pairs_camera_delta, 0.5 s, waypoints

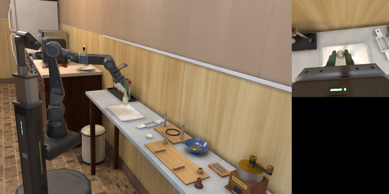R -144 -65 1812, 46 73 51, 46 30 -83, 27. Base. Camera 691, 6 -95 -31

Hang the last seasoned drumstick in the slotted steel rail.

position x=-45 y=-59 z=+172 rotation rx=+0.7 ry=-0.4 rz=-0.9 grip=-1 | base forward=+0 left=+0 turn_left=+0.0
